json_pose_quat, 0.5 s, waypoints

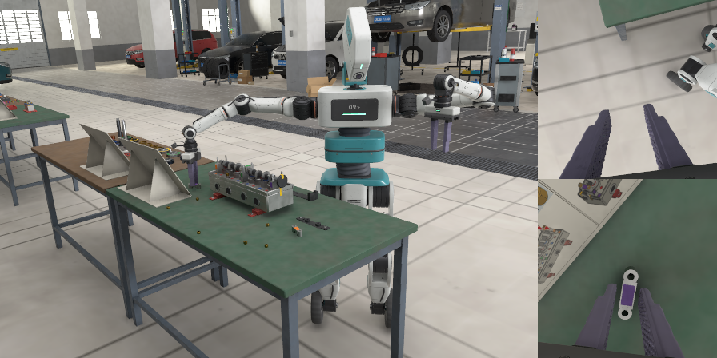R 94 -798 30, 0 0 -100, -100 8 0, 30. L 345 337 271, 1 0 -100, -70 -71 0, 44. Base. Camera 2275 23 763, -93 -19 -30, -18 98 -5
{"right": {"position": [0.094, -0.798, 0.030], "rotation": [0.000, 0.678, -0.735, 0.001], "gripper": 0.030}, "left": {"position": [0.345, 0.337, 0.271], "rotation": [0.001, -0.925, 0.380, -0.003], "gripper": 0.044}, "base": [0.000, 0.000, 0.000]}

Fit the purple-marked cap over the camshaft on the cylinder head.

{"right": {"position": [0.094, -0.798, 0.027], "rotation": [0.001, 0.681, -0.732, 0.001], "gripper": 0.000}, "left": {"position": [0.345, 0.338, 0.271]}}
